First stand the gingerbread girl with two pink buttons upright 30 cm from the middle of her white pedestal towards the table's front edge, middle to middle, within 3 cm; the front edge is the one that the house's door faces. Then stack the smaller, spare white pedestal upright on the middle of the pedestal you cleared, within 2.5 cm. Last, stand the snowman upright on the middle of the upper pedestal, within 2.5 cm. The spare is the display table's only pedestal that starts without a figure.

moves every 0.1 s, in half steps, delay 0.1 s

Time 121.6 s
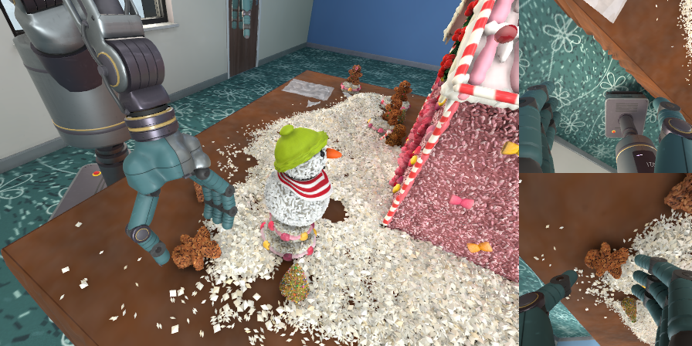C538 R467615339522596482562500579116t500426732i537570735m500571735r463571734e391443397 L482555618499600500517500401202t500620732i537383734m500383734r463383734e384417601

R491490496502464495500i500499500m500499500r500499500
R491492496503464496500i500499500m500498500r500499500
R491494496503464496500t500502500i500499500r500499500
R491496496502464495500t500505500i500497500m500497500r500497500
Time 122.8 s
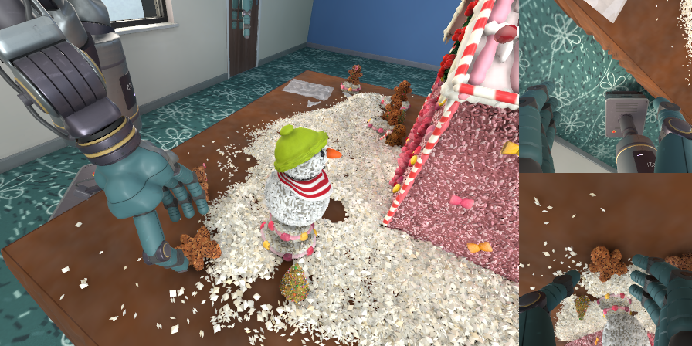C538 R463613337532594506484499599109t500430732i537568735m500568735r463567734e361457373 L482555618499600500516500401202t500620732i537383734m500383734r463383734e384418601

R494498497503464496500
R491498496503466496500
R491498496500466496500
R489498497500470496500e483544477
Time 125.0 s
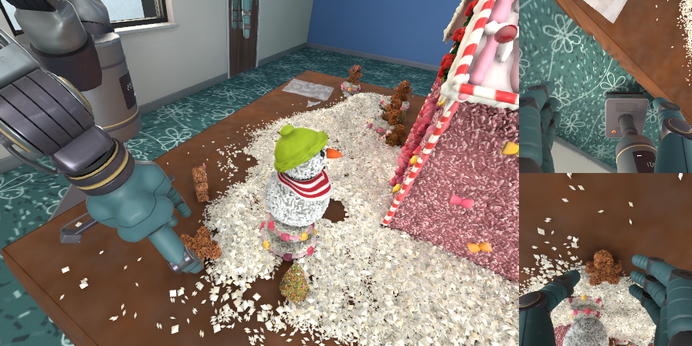C538 R462618335528594519445499583108t500430732i537567735m500567735r463567734e355476364 L482555618500600500517500401202t500620732i537383734m500383734r463383734e384418601

R508530507496500502500
R503520505496500502500
R503514505
Rt500503500i500497500m500497500r500497500
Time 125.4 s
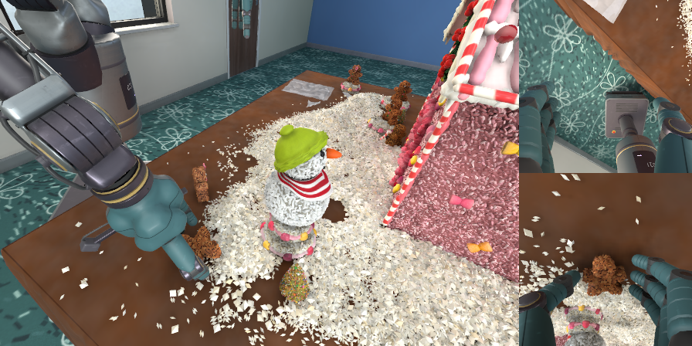C538 R465626337525595518444499583108t500431732i537567734m500567735r463567734e361481364 L482554618500600500516500401202t500620732i537383734m500383734r463383734e383417601

Rt500508500i500492501m500492500r500492500
R501506502t500512500i500488501m500488500r500488500
Rt500512500m500488500r500488500
R501506502t500512500i500488500m500488500r500488500
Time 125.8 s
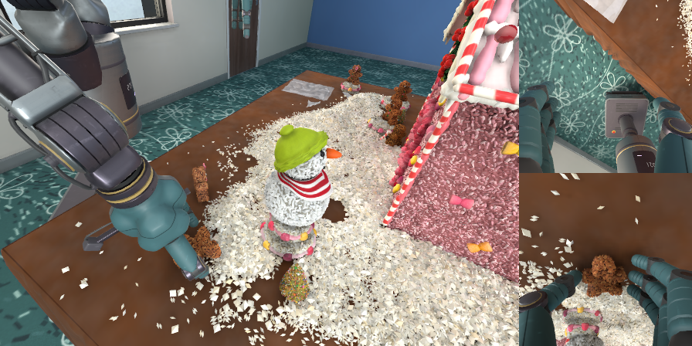C538 R465626337523595519444497583093t500438732i537564734m500559735r463558735e362481364 L482555618500600500517500401202t500620732i537383734m500383734r463383734e384418601

Rt500499500i500488500m500501500r500495500
Ri500488500r500501500
Ri500488501r500501500
Rt500502500i500500501m500499500r500499500
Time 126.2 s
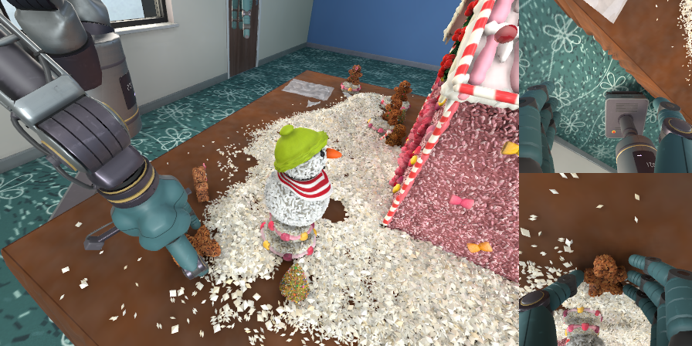C538 R465626337523595519445497583093t500438732i537559734m500559735r463554735e363481364 L482555618500600500517500401202t500620732i537383734m500383734r463383734e384418601

Rt500505499i500499500m500497499r500497499
Rt500508499m500495499r500496499
Ri500497500r500496499
hold
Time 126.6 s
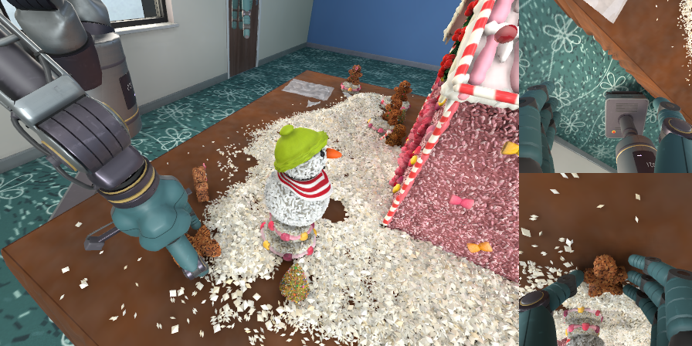C538 R465626337523595519445497583090t500440732i537560734m500558734r463553734e363481364 L482555618500600500516500401202t500620732i537383734m500383734r463383734e384418601

Rr500496500
Rm500496500
hold
hold
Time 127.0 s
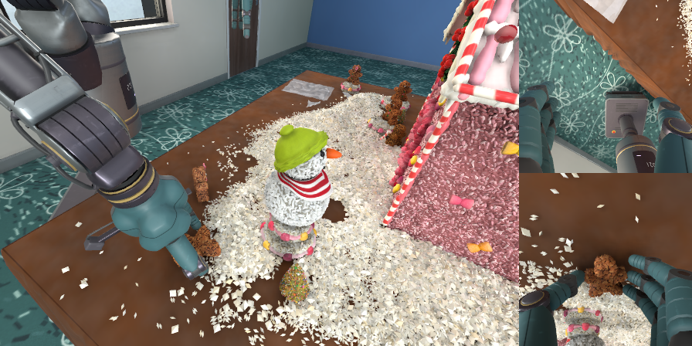C538 R465626337524595519445497583088t500441732i537560734m500558734r463552735e363481364 L482555618500600500517500401202t500620732i537383734m500383734r463383734e384418601

hold
hold
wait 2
Rt500506500i500495501m500496500r500496500
hold
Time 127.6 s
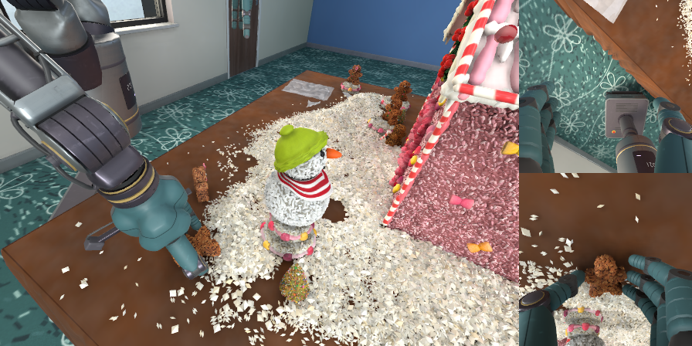C538 R465626337524595519445497583086t500442732i537560734m500557735r463551735e362481364 L482555618500600500516500401202t500620732i537383734m500383734r463383734e384418601

Rt500505499r500496499
Rt500505499m500495499r500495499
Ri500495500
hold
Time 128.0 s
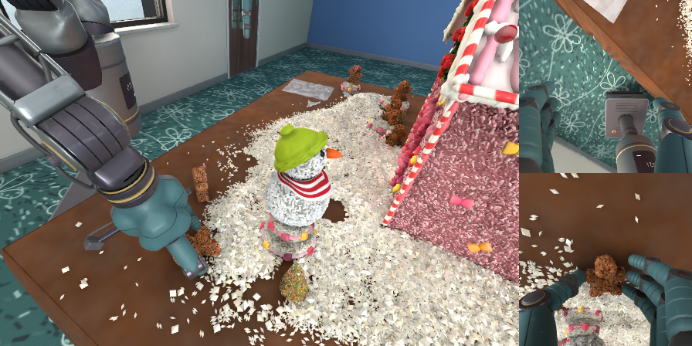C538 R465626337523595519445497583084t500443732i537559734m500556734r463550735e363481364 L482555618500600500517500401202t500620732i537383734m500383734r463383734e384418601

hold
hold
hold
hold
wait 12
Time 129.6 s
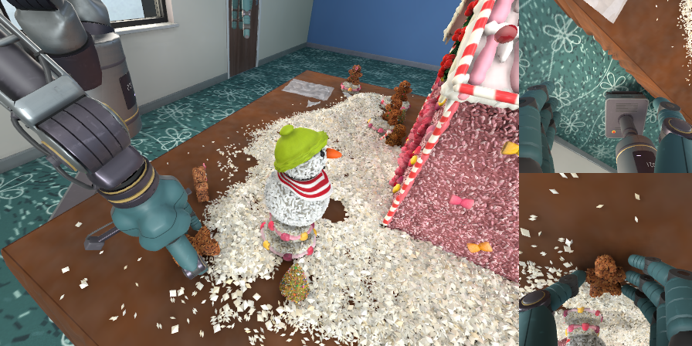C538 R465627337523595519445497583083t500444732i537559734m500555734r463549734e363481364 L482555618500600500516500401202t500620732i537383734m500383734r463383734e384418601

hold
hold
hold
Rt500505499i500495501m500497500
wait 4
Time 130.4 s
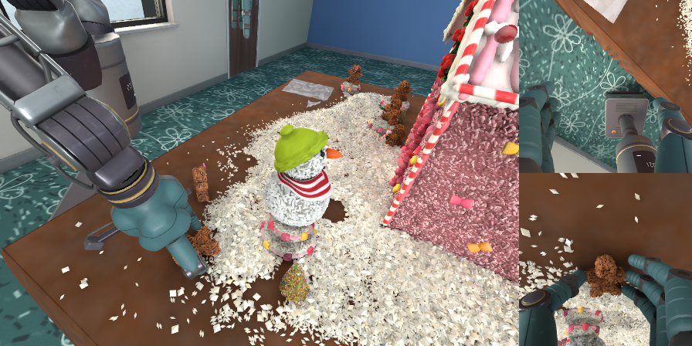C538 R465626337523595519445497583082t500444731i537559734m500555734r463549734e363481364 L482555618500600500516500401202t500620732i537383734m500383734r463383734e384418601

hold
hold
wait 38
Rt500504500m500496500r500496499
hold
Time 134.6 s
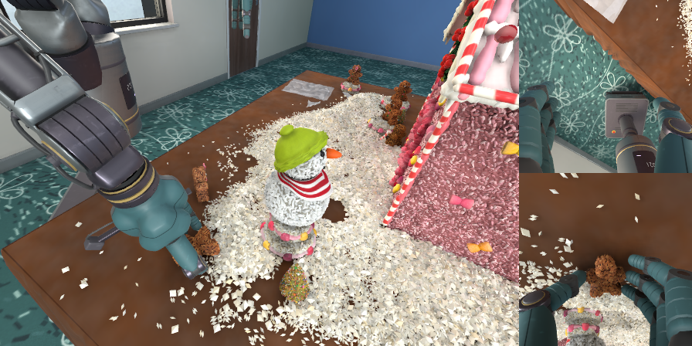C538 R465626337523595519445497583082t500445731i537559734m500555734r463549734e363481364 L482555618500600500517500401202t500620732i537383734m500383734r463383734e384418601

hold
R498502501
R498500501
R498498501
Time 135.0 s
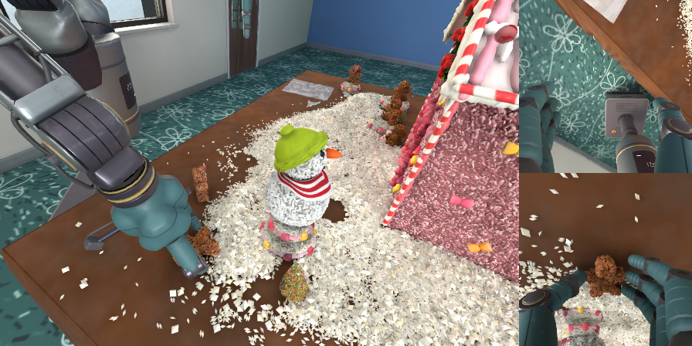C538 R465626337524595519445497583081t500445732i537559734m500554735r463548734e362481364 L482555618500600500516500401202t500620732i537383734m500383734r463383734e384418601

hold
R498500501i500494500
hold
hold
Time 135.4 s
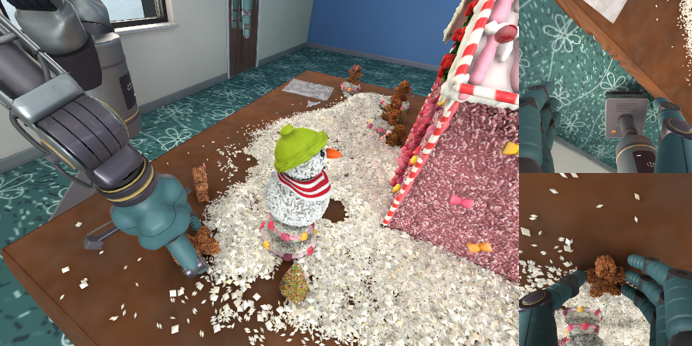C538 R465626337524595518445498583081t500445732i537558734m500554735r463548734e362480364 L482555618500600500516500401202t500620732i537383734m500383734r463383734e384418601

hold
hold
hold
hold
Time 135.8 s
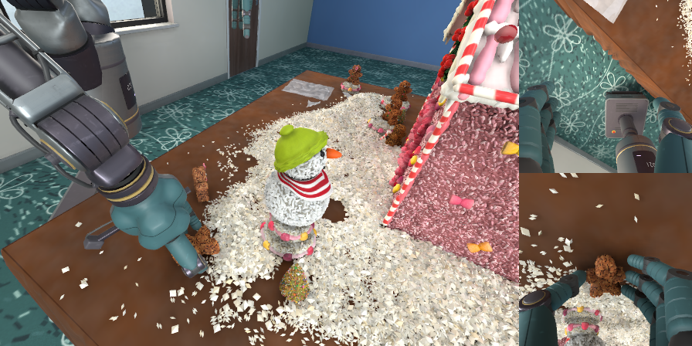C538 R465626337524595518445498583081t500445732i537558734m500554735r463548734e362480364 L482555618500600500517500401202t500620732i537383734m500383734r463383734e384418601

hold
hold
hold
hold
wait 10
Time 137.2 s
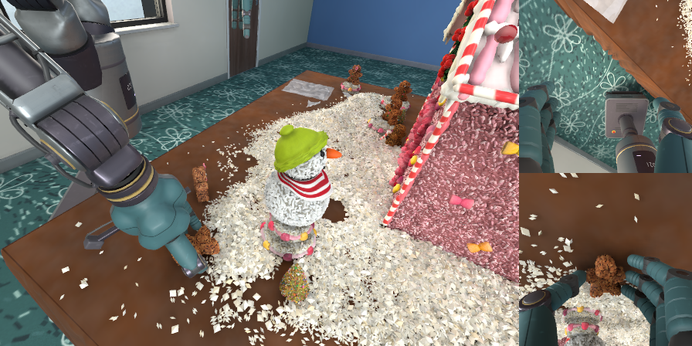C538 R465626337524595518445498583081t500445732i537557734m500554735r463548734e362480364 L482555618500600500517500401202t500620732i537383734m500383734r463383734e384418601

hold
hold
hold
hold
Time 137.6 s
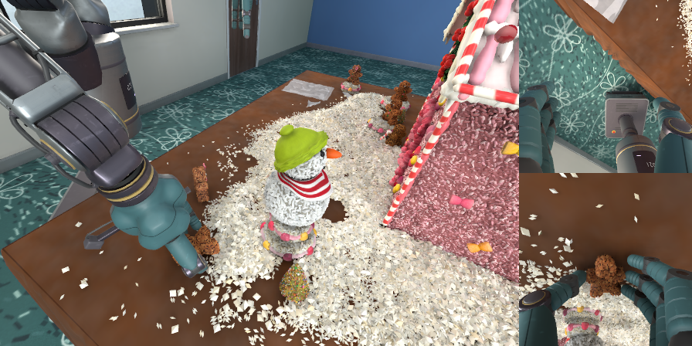C538 R465626337524595518445498583081t500445732i537557734m500554735r463548734e362480364 L482555618500600500517500401202t500620732i537383734m500383734r463383734e384418601

hold
hold
hold
hold
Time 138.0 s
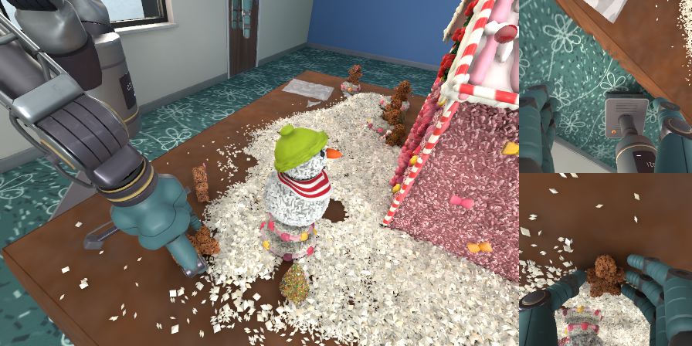C538 R465626337524595518445498583081t500445732i537557734m500554735r463548734e362480364 L482555618500600500517500401202t500620732i537383734m500383734r463383734e384418601

hold
hold
hold
hold
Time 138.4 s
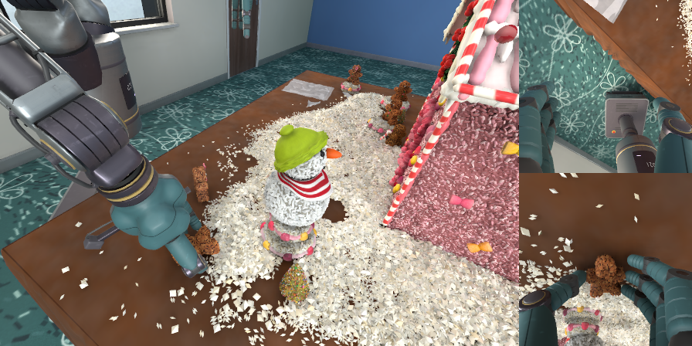C538 R465626337524595518445498583081t500445732i537557734m500554735r463548734e362480364 L482555618500600500516500401202t500620732i537383734m500383734r463383734e384418601

hold
hold
hold
hold
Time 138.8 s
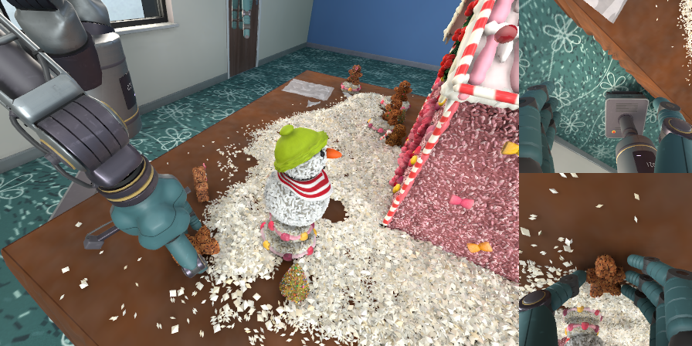C538 R465626337524595518445498583081t500445732i537557734m500554735r463548734e362480364 L482555618500600500517500401202t500620732i537383734m500383734r463383734e384418601

hold
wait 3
R499492498
R499482498
R499468498t500505500i500497500m500495499r500495500
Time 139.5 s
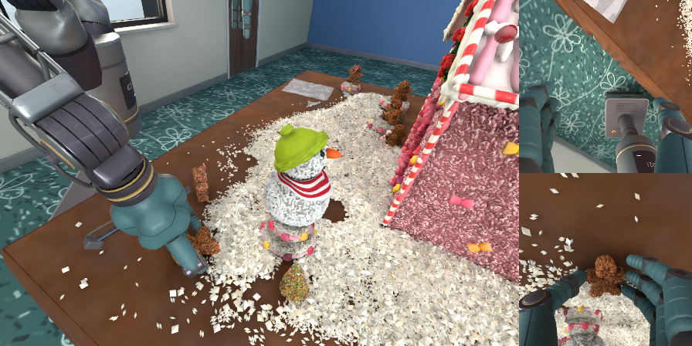C538 R465625337525595518445499583081t500445732i537554734m500554735r463548734e361479364 L482555618500600500516500401202t500620732i537383734m500383734r463383734e384418601

R498456501496498497500i500498500
R497450504489494501500m500494499
R497452504482488505500t500506499i500498500
R500458504476484511500
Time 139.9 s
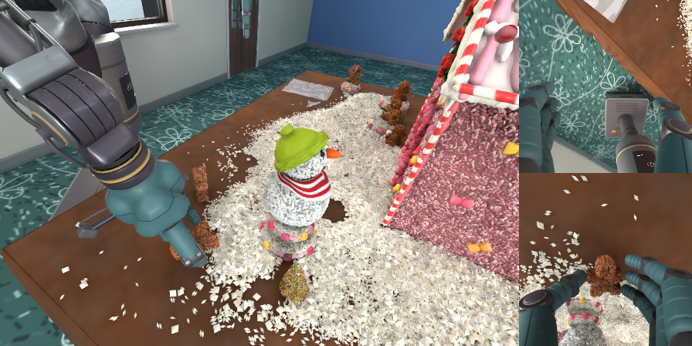C538 R465617337524596512441505581080t500445732i537552734m500553734r463547735e361470367 L482554618500600500517500401202t500620732i537383734m500383734r463383734e383418601

R497468504471482514500
R497472504468482513500
R495474503467480511500
R492474502468480513500
